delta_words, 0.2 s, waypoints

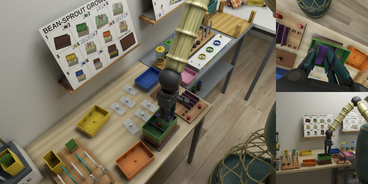R 62 829 539, -3 100 -5, -61 -6 -79, 26. Base. Camera 1767, -6 77 63, 100 8 0

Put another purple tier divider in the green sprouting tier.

R right 1 up 8 tipaway 1 ccw 1 tipleft 2 close 8 B500500500
